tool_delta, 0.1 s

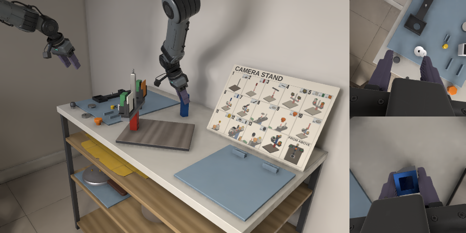R 62 428 1208, 37 91 16, 39 0 -92, 34. L -457 293 1244, 24 85 47, 89 0 -45, 48. Base. Camera 511, 2 39 92, 100 -4 0

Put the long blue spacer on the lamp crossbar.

R501500497500500500490 B500500500
